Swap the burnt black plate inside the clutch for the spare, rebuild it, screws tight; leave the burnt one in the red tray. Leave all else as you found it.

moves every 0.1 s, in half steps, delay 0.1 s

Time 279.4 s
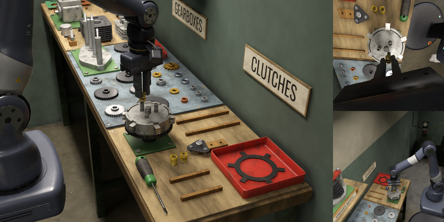C530 R485642514500600500428500430017e435532471

R498508498
R498510498
R500510498
R500510500
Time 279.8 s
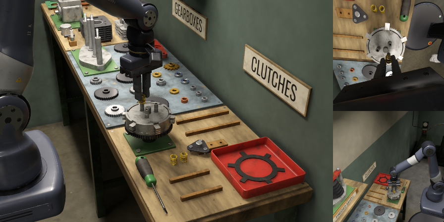C530 R484644514500600500428500430017e435532471

R498510498
R498510498
R500512498
R500512500
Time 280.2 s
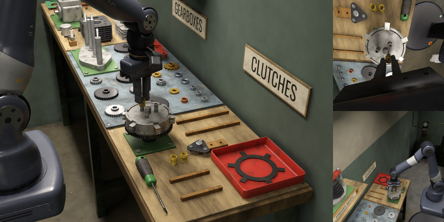C530 R484646514500600500428500430017e436532472

R498510498
R498510498
R500508498
hold
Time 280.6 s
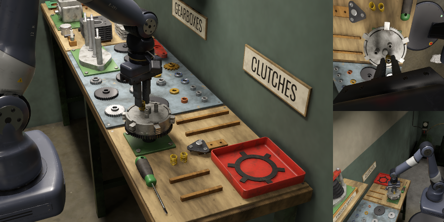C530 R484649514500600500428500430017e438533474

hold
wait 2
R500500500500498500511
hold
hold
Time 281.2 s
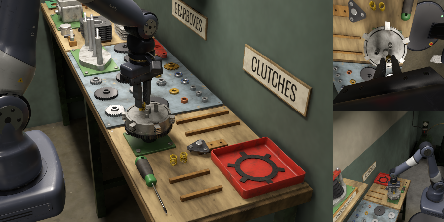C530 R485649514500600500429500430019e438533474

R498498498
hold
hold
R500478498
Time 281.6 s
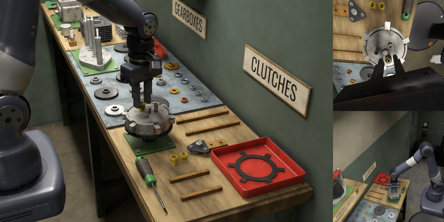C530 R484649514500600500429500430028e438533474

R500460498500498500500
R505460493500480500500
R511472482500456500500
R532484455500438500500
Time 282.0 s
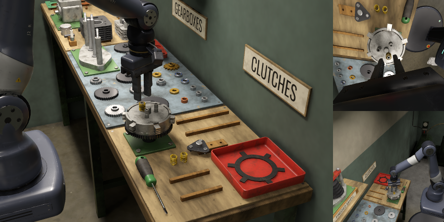C530 R485643514500600500433500425028e435532471

R553494428502428500500
R566512410502420500500
R567532406500416500500
R559560417500422500500
